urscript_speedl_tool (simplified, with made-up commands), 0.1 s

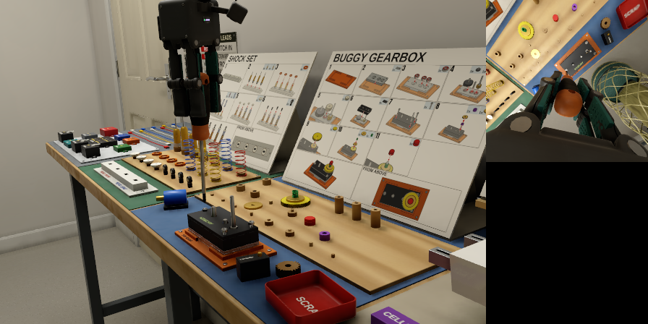R -74 83 740, 0 100 1, -49 1 -87, 30. Camera 291, -1 24 97, 100 6 0

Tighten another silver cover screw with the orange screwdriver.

speedl(in_tool([0.043, 0.054, -0.040, -0.04, -0.03, -1.59]), a=5)
rq_move(207)
